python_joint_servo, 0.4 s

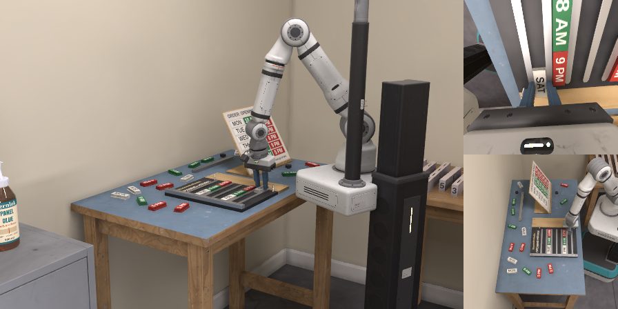R joints -53 30 136 -25 21 144, 293 249 34, 6 -17 -98, 92 38 0, 23. Torso joints 545. Base. Camera -1412 1517 669, 81 -54 -24, -55 -83 0
arm.servo_j([-0.919, 0.522, 2.372, -0.429, 0.373, 2.507])
arm.gripper.move(0.023)
torso.move(0.545)
base.move(0.000, 0.000, 0.000)

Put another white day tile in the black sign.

arm.servo_j([-0.991, 0.536, 2.329, -0.369, 0.395, 2.511])
arm.gripper.move(0.000)
base.move(0.000, 0.000, 0.001)
